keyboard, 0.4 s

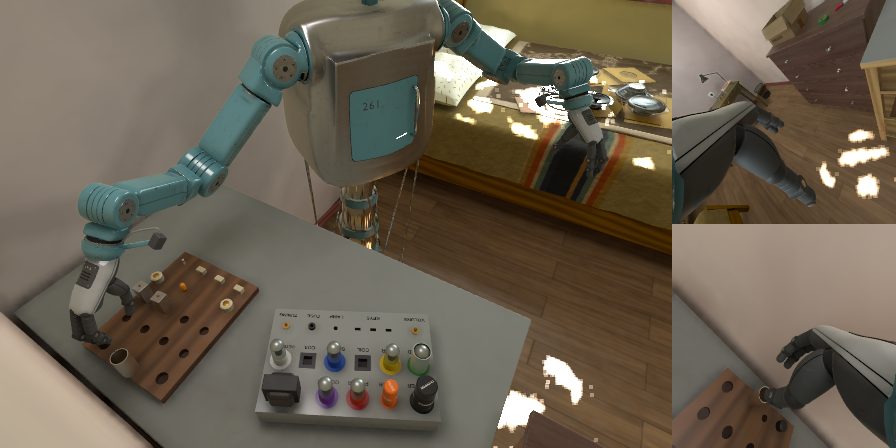R -421 609 379, 1 100 -1, -43 -1 -90, 44, tips 15 17 124, 24 76 125, 7 76 125. L 614 611 851, 0 100 0, -47 0 88, 96, tips 15 12 123, 21 -106 124, 4 -106 125. Base. Camera 816, -2 70 72, 100 3 0

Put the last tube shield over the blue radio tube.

R> a39 f73 w2 e4
